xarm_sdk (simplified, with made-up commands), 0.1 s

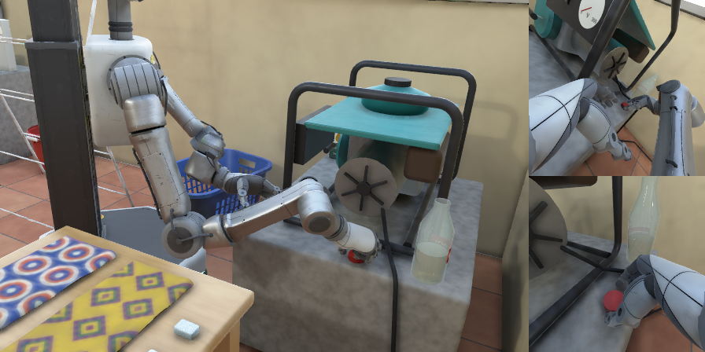R 597 -494 25, 30 49 -82, 85 -53 -1, 37, tips 12 13 134, 16 86 136, 7 47 81, -11 43 71. L 386 -347 111, 20 -91 -37, -98 -22 0, 93, tips 10 3 134, 25 -106 136, 6 -106 135, -11 -106 131. Camera 34 -1352 631, 30 88 -38, 95 -31 4
right.set_servo_cartesian([596.7, -493.9, 24.7, -179.6, -34.9, 58.0])
right.set_gripper_position(307)
right.move_thumb(12.4, 12.9, 134.1)
right.move_index(16.3, 86.3, 135.6)
right.move_middle(6.6, 46.9, 80.8)
right.move_ring(-10.7, 43.0, 71.2)
left.set_servo_cartesian([386.3, -347.4, 110.8, -179.6, -68.1, -78.0])
left.set_gripper_position(762)
left.move_thumb(9.8, 3.4, 133.8)
left.move_index(24.8, -105.8, 135.6)
left.move_middle(6.4, -105.6, 135.3)
left.move_ring(-11.3, -106.5, 131.3)

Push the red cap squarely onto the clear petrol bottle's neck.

right.set_servo_cartesian([597.2, -493.0, 20.2, -179.7, -34.9, 57.9])
right.set_gripper_position(306)
right.move_thumb(12.7, 14.1, 134.1)
right.move_index(16.4, 86.5, 135.5)
right.move_middle(6.6, 47.0, 79.8)
right.move_ring(-10.8, 43.5, 71.8)
left.set_servo_cartesian([386.4, -347.4, 110.5, -179.6, -68.1, -78.0])
left.set_gripper_position(761)
left.move_thumb(9.8, 3.1, 133.7)
left.move_index(24.8, -105.5, 135.4)
left.move_middle(6.5, -106.2, 135.3)
left.move_ring(-11.3, -106.3, 131.3)
